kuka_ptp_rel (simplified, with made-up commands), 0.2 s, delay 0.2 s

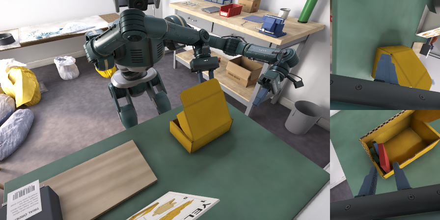R joints 124 -15 -108 86 -93 88 -62, 455 102 147, 64 -25 -73, -36 -93 0, 32. L joints 79 39 -60 54 -66 85 -163, 618 221 120, 12 -74 -66, 0 -67 75, 0. Torso joints 280. Base. Camera 890 -380 580, -63 39 -67, 54 84 -1

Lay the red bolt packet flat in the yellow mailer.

R: PTP_REL {A1 -2.17, A2 0.40, A3 -2.43, A4 -0.66, A5 -1.96, A6 -2.05, A7 -0.15}
R: GRIP(29.3)
L: PTP_REL {A1 -0.03, A2 0.07, A3 0.02, A4 0.12, A5 0.01, A6 -0.03, A7 0.03}
